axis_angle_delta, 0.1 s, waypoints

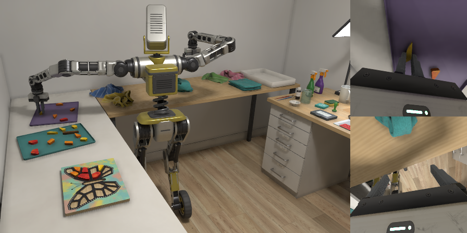R 321 -338 257, 0 0 -100, 0 -100 0, 110. L 255 714 28, 0 0 -100, -25 -97 0, 14. Base. Camera -1668 437 750, 87 -29 -39, -31 -95 1

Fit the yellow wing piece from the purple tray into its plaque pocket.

right position: 0.0 0.0 0.0
left position: -1.1 -0.2 3.4; rotation: -0.27 -0.19 -0.94 0.4; gripper: 1.0
base: 0.0 0.0 0.0
